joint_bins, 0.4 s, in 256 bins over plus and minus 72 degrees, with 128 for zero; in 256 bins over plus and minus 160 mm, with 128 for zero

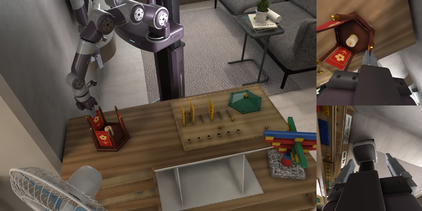R joints -14 24 35 118 1 2 13, 329 -117 170, 0 -1 -100, 0 -100 1, 94. L joints 5 61 10 69 0 43 10, 555 241 148, -7 -1 -100, 27 -96 0, 3. Torso joints 783. Base. Camera 769 1152 996, -40 -60 -70, -77 63 -10

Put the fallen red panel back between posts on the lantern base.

128 128 128 128 128 128 128 255 128 130 128 127 128 127 128 0 128 128 128 128
